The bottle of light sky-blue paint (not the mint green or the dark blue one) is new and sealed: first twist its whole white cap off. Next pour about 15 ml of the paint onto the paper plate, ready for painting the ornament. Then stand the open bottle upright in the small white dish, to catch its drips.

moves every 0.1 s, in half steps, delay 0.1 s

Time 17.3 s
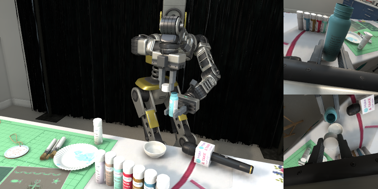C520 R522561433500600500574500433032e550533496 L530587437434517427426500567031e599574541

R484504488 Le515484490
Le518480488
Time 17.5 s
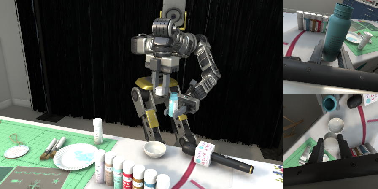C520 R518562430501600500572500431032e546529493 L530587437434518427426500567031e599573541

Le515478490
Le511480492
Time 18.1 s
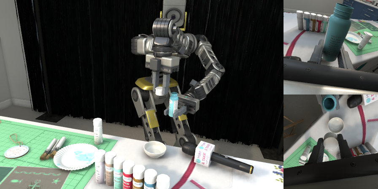C520 R519562430500600500572500431032e546530493 L530587437434517427426500567031e603566538

R493510495500502500500
R467538477500508500500 L500500500
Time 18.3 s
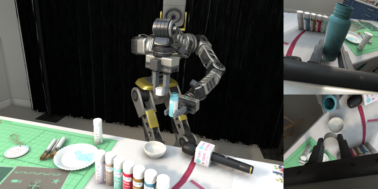C520 R518563430500600500572500431032e546530493 L530587437434517427426500567031e603566537

R445568461500512500500 L498500501499500503500
R438584456500512500500
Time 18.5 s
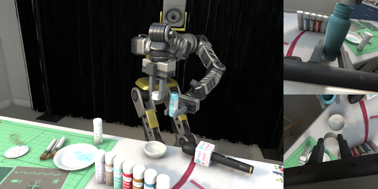C520 R512570426500600500568500427032e541533489 L530587437434517427426500567031e604566537

R441590457498512501500 L500500500498500505500
R442590459498514501500 L500498500498500505500
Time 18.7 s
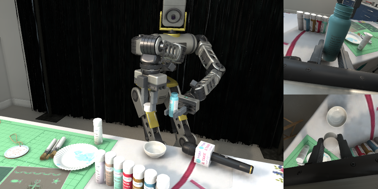C520 R507578422500600501566501425032e538535487 L530587437434516427426499567031e603566538

R442590459498512501500 L500498500498500505500
R444590459499512498500 L500498500498500505500
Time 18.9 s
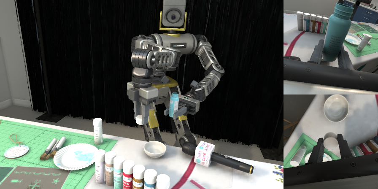C520 R500588418500600501562501421032e532540484 L530587437433514427426498567031e603568538

R451588463499512498500 L498500501499500507500
R463588472498508501500 L500498500498500505500
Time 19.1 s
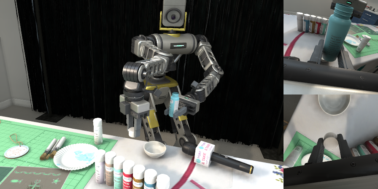C520 R494598413500600501558500419032e524544481 L530587437433512427426497567031e602570539

R475584484498504501500 L500500500498500505500
R489572492 L500498500498500505500
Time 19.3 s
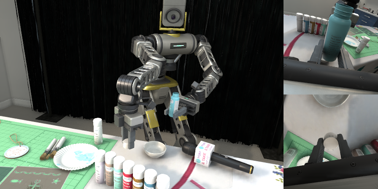C520 R491608411500600501556501417032e516547479 L530586437433510427426496567031e601571540

R495558496 L498498501498500505500
R502538499
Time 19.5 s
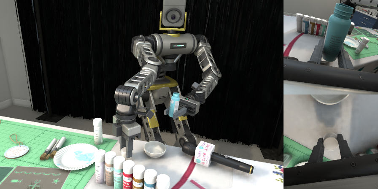C520 R490616410500600500556500417032e511552479 L530586437433508427426494567031e600573541

R500520500 L500500500499500503500
R502508499
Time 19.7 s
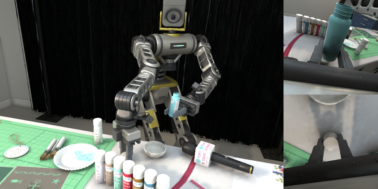C520 R490619410500600500556500417032e510553479 L530586437433508427426494567031e599573541

hold
hold
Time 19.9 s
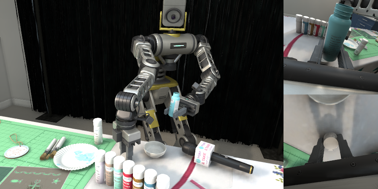C520 R490619410500600500556500417032e510553479 L530586437432507427426493567031e599574541

R500504500500500500520
hold
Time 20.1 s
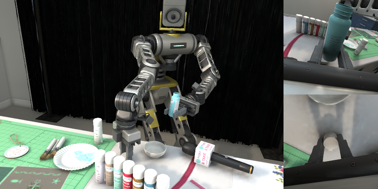C520 R490619410500600500556500417033e510553479 L530586437433507427426493567031e599574541

hold
hold
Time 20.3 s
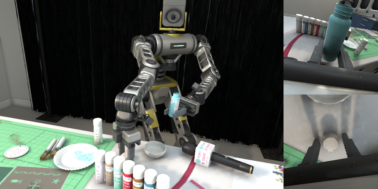C520 R490619410500600500556500417052e510554479 L530586437433507427426493567031e599574541

R500492500
R501478502
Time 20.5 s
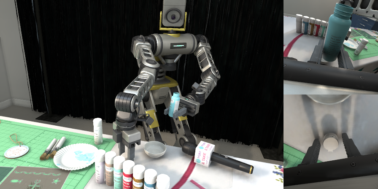C520 R490619410500600500556500417052e510554479 L530586437433507427426493567031e599574541

R505460504503502496500
R516440512508506485500
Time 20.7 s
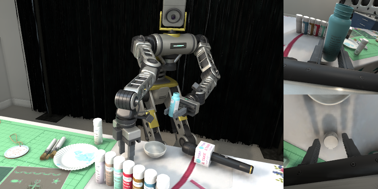C520 R490615410501600501555500417052e512552479 L530586437433507427426493567031e599574541

R527424524513508473504
R541420539519512458500
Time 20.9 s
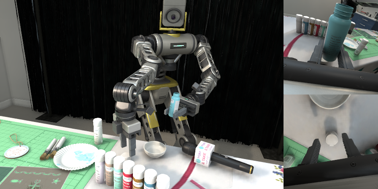C520 R493606413511599505553498415056e512547478 L530586437433507427426493567031e599574541

R553422549524516447500
R557422551526516443500
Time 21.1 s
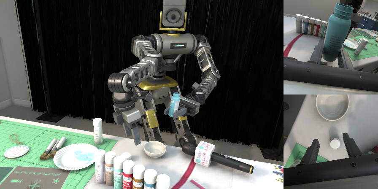C520 R499598418531594512547495412056e512542477 L530586437433507427426493567031e599574541

R563420555527516440500e501454497
R575420560529518439500e514436504
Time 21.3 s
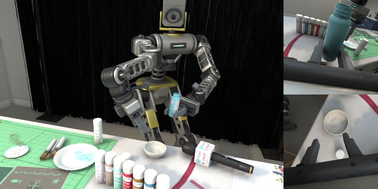C520 R506589424552584517540494409056e512537477 L530586437433507427426493567031e599574541

R583420562528518442500e517414507
R587428560526514447500e517410516
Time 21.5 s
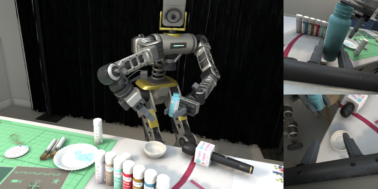C520 R512583429566572520534495406056e513533477 L530586437432507427426493567031e599574541

R584444555521510455500e515422519
R577472543515508469500e516444517
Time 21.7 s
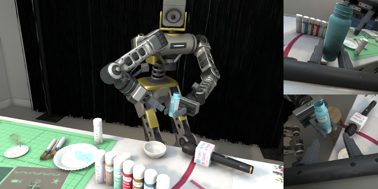C520 R522575435580556522528497404056e516523479 L530586437432507427426493567031e599574541

R571500530509504484500e516464514
R563518521e524486512
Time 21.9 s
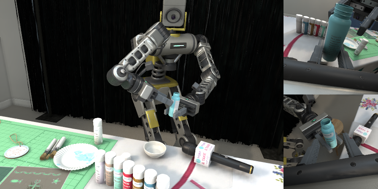C520 R530573439586547522525499403056e517516481 L530586437433507427426493567031e599574541

R553524515502500499500
R538520512
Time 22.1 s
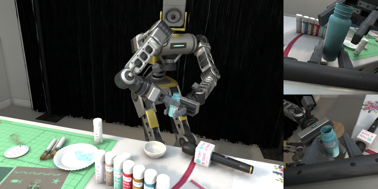C520 R536575441586545523526500403056e520514482 L530587437433507427426493567031e599574541

R522514507500500500496
hold
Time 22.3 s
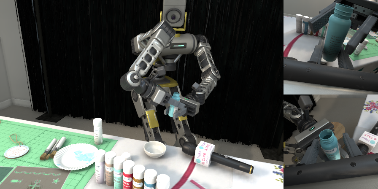C520 R540578443586545523525500403052e524515483 L530586437433507427426493567031e599574541

R503502501500500500496
hold
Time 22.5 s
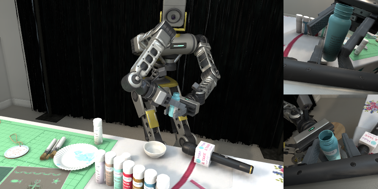C520 R541578443586545523525500403048e524515483 L530586437433507427426493567031e599574541

R500500500500500500496
hold
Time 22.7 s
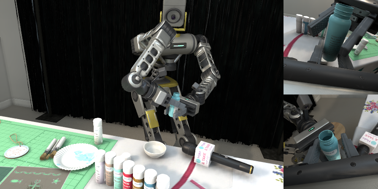C520 R541578443586545523525500403044e524515483 L530586437433507427426493567031e599574541

R500500500500500500496
hold
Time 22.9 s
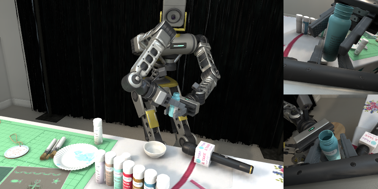C520 R541578443586545523525500403040e524515483 L530586437433507427426493567031e599574541

R500500500500500500496
hold
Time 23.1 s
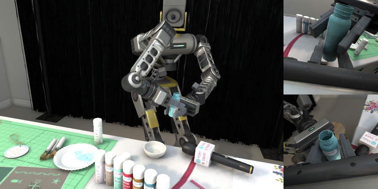C520 R541578443586545523525500403036e524515483 L530586437433507427426493567031e599574541

R500500500500500500496
hold
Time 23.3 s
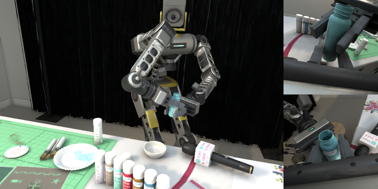C520 R541578443586545523526500403032e524515483 L530586437433507426426493567031e599574541

R499498498500500500496
hold
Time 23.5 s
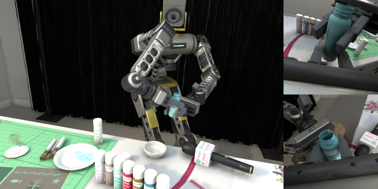C520 R541578443586545523525500403031e524515483 L530586437433507426426493567031e599574541

R499500498500500500496
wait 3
L499500503500500500539
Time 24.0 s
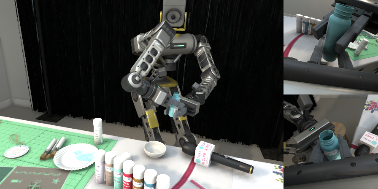C520 R541578443586545523526501403031e524515483 L530586437433507426426493567031e599574541

hold
hold
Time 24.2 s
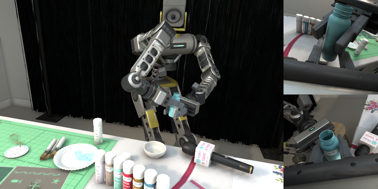C520 R541578443586545523526500403031e524515483 L529586437433507427426493567052e599574541

L502500499
R499498498 L503500501
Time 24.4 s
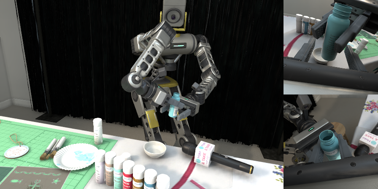C520 R541578442586545523525500403031e524515483 L530586437433507426426493567070e599574541

R493492490 L510498510
R479486482499502503500 L520498521
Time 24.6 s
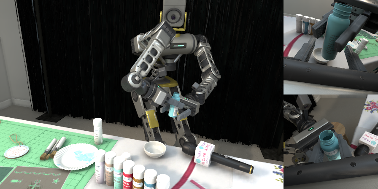C520 R540578442586545523526500403031e524515483 L530586437433507426426493567070e599574541

R457488471498506505500 L535496536
R437494463497510511500 L546494548503502496500
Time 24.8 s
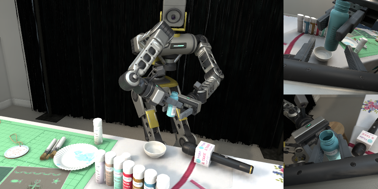C520 R537576440586546522524500403031e522515483 L533586440433507426426493567070e604575542

R418510462496516518500 L556492554507502492500
R406524464494522523500 L561492556510502488500
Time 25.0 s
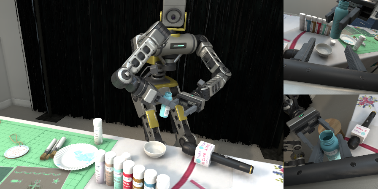C520 R529576435584551517520500402031e518515481 L539585446433510427426494567070e615573544

R398532466494526526500 L565494554512502484500
R396534467493526529500 L567492553515500481500
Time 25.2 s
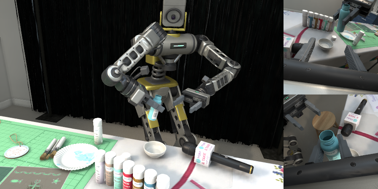C520 R519579431580559509511500401031e514516480 L546585452433516428426495567070e627564544

R394534466493526529500 L569492554515500481500
R394534466494528528500 L571492553515502481500
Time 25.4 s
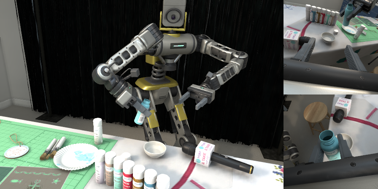C520 R507583428574568499501498400031e510517479 L553583458435525428426497567070e636551545

R394534466494528528500 L568492550515502481500
R394532466493526529500 L558490544514500484500
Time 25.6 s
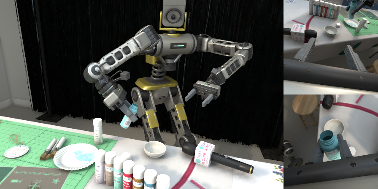C520 R495587424566575491491496401031e507519478 L561583464436533430426498567070e642540548

R393532469493526529500 L542492532510500488500
R393532469493526529500 L526496520505502493500
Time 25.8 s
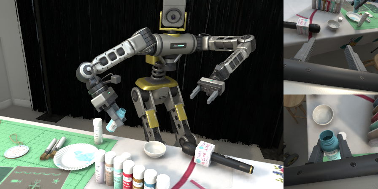C520 R483590421556581483482491402031e503522477 L567582468439539432425499567070e646530551

R394532468494526526500 L511500508502502495500
R400532470494524526500
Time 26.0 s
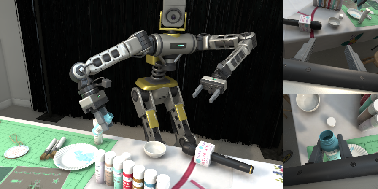C520 R471594417545586476474487404031e499524477 L569582470439542433426499567070e647526553

R405534471494522526500
R413532474494522523500 L500500500
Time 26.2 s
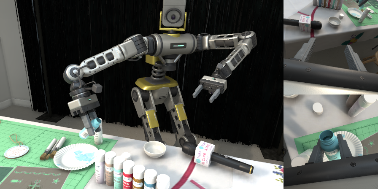C520 R460597414534589470467482407031e494528476 L569582470439542433426500567070e647525553

R421532479495520521500
R432528482495516516500
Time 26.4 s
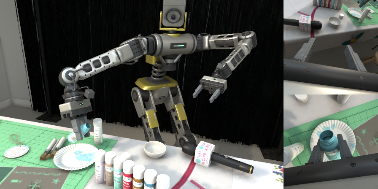C520 R451601411524591467461477411031e491532476 L569582470439542433426500567070e647525553

R451520485495512512500
R472512490498508508500
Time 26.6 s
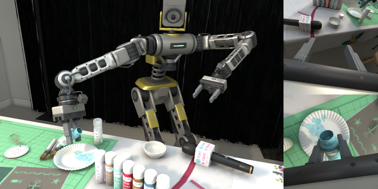C520 R444604410517592464458474413031e487535477 L569582470439542433426500567070e647525553

R488506495
hold
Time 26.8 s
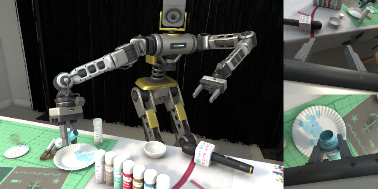C520 R441605409514592463456472415031e485537477 L569582470439542433426500567070e647525553

hold
R501498502
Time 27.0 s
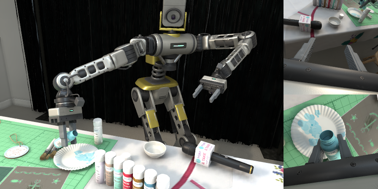C520 R441605409514592463456472415031e485537477 L569582470439542433426500567070e647525553

hold
hold
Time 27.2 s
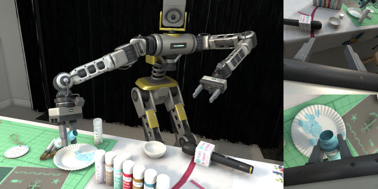C520 R441605409514592463456472415031e485537477 L569582470439542433426500567070e647525553

hold
hold
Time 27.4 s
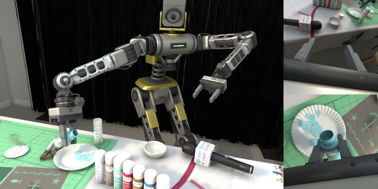C520 R441605409514592463456472415031e485537477 L569582470439542433426500567070e647525553

hold
R500500500
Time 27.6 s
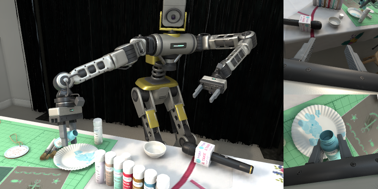C520 R441605409514592463456472414031e485537477 L569582470439542433426500567070e647525553

hold
hold
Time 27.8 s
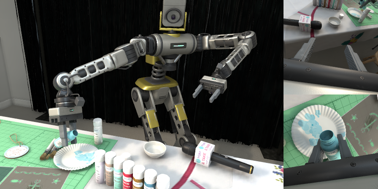C520 R441605409514592463456472414031e485537477 L569582470439542433426500567070e647525553

hold
hold
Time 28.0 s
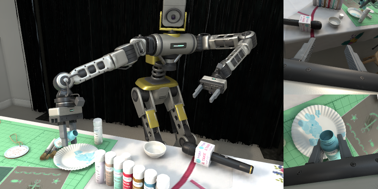C520 R441605409514592463456472414031e485537477 L569582470439542433426500567070e647525553

hold
hold
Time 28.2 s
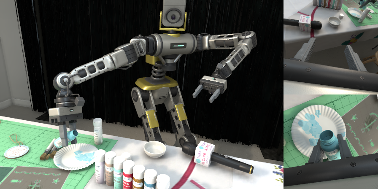C520 R441605409514592463456472414031e485537477 L569582470439542433426500567070e647525553

hold
hold
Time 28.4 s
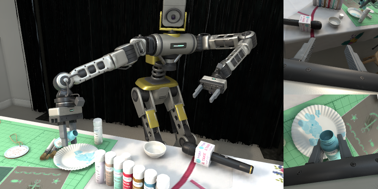C520 R441605409514592463456472414031e485537477 L569582470439542433426500567070e647525553

R498504501502500508500
R494506501504500516500
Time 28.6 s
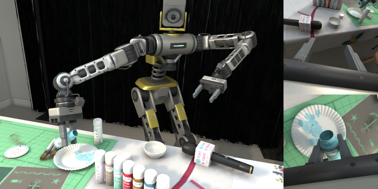C520 R441605409512592463457472414031e486537477 L569582470439542433426500567070e647525553

R494510501507500526500
R490514503508500532500
